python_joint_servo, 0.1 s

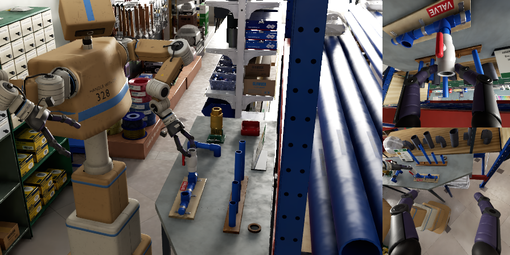R joints 83 144 -56 138 -52 46 -166, 194 -436 1297, 64 39 -67, 30 -92 -25, 119, tips 0 -68 147, 0 67 147. L joints 98 -4 -123 111 -66 -41 107, 409 66 1039, 60 -9 -79, 15 99 0, 29, tips 0 23 145, 0 -23 146. Torso joints 673. Base. Camera 971 -1504 1899, -31 86 -41, 94 33 -1
right.servo_j([1.457, 2.519, -0.980, 2.411, -0.902, 0.799, -2.893])
right.gripper.move(0.119)
right.move_thumb(0.000, -0.068, 0.147)
right.move_index(0.000, 0.067, 0.147)
left.servo_j([1.702, -0.072, -2.150, 1.939, -1.155, -0.716, 1.874])
left.gripper.move(0.029)
left.move_thumb(0.000, 0.023, 0.145)
left.move_index(0.000, -0.023, 0.146)
torso.move(0.673)
base.move(0.000, 0.000, 0.000)

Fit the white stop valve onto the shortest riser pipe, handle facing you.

right.servo_j([1.526, 2.415, -0.954, 2.440, -1.007, 0.728, -2.657])
right.gripper.move(0.103)
right.move_thumb(0.000, -0.060, 0.146)
right.move_index(0.000, 0.057, 0.147)
left.servo_j([1.698, -0.075, -2.152, 1.932, -1.152, -0.716, 1.868])
left.gripper.move(0.032)
left.move_thumb(0.000, 0.026, 0.145)
left.move_index(0.000, -0.026, 0.146)
